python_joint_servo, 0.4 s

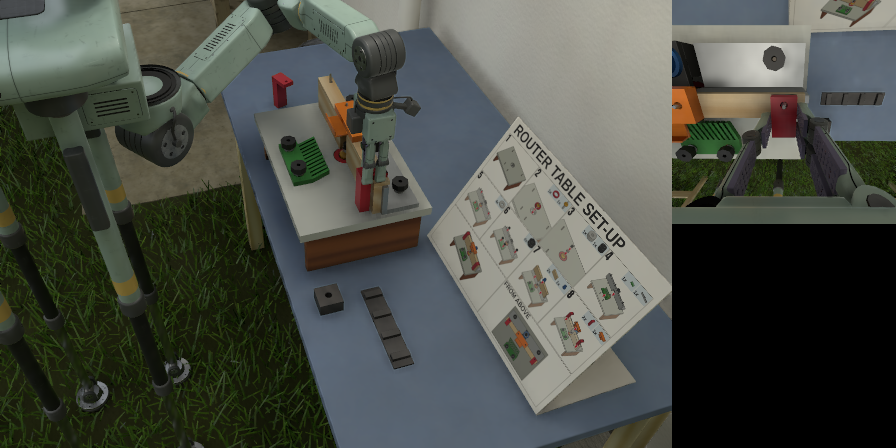R joints -36 111 73 112 63 98 -80, 604 -173 225, -1 1 -100, -1 -100 -1, 30. Torso joints 612. Base. Camera 249 -1058 1030, 22 67 -71, 95 -30 1
arm.servo_j([-0.633, 1.938, 1.270, 1.946, 1.108, 1.707, -1.390])
arm.gripper.move(0.030)
torso.move(0.612)
base.move(0.000, 0.000, 0.000)

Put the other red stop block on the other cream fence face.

arm.gripper.move(0.040)
